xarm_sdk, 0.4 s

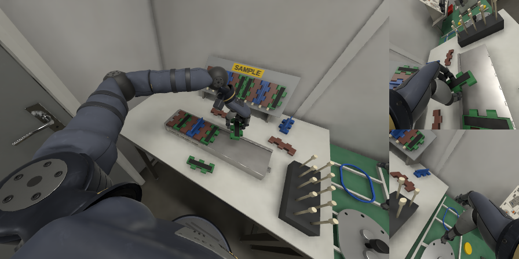R 478 -377 142, 26 0 -97, 97 0 26, 96, tips 15 -12 123, 21 106 124, 4 106 125, -13 107 122, -28 104 102. L 518 59 108, -2 -1 -100, -29 96 0, 20, tips 15 -22 124, 15 -69 125, 7 -44 63, -10 -41 57, -22 -41 51. Base. Head 29 50. Camera 118 37 521, 57 31 -76, 48 -88 0
right.set_servo_cartesian([477.5, -376.8, 141.6, 165.0, -0.2, 90.2])
right.set_gripper_position(850)
right.move_thumb(14.9, -12.1, 123.1)
right.move_index(21.1, 105.7, 124.2)
right.move_middle(4.0, 106.3, 125.3)
right.move_ring(-12.5, 106.7, 121.6)
right.move_little(-28.1, 104.4, 102.2)
left.set_servo_cartesian([517.9, 59.5, 108.5, -179.9, -1.0, -163.4])
left.set_gripper_position(174)
left.move_thumb(15.0, -22.0, 124.4)
left.move_index(15.0, -69.1, 125.2)
left.move_middle(6.6, -44.1, 63.4)
left.move_ring(-10.1, -41.1, 56.7)
left.move_little(-21.8, -41.5, 51.4)
base.move(0.0, 0.0, 0.0)
head.move(28.5, 49.8)

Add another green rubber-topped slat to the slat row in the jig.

right.set_servo_cartesian([477.4, -376.6, 141.6, 165.0, -0.2, 90.2])
right.move_thumb(14.9, -12.0, 123.1)
right.move_index(21.1, 105.6, 124.3)
right.move_ring(-12.6, 106.7, 121.6)
left.set_servo_cartesian([471.8, 85.1, 84.9, -180.1, -2.0, -183.2])
left.set_gripper_position(43)
left.move_thumb(15.9, -36.4, 121.2)
left.move_index(16.4, -54.8, 121.3)
left.move_middle(6.6, -44.6, 63.1)
left.move_ring(-10.0, -43.2, 55.5)
left.move_little(-21.5, -41.9, 50.4)
base.move(-0.1, 0.0, 0.0)
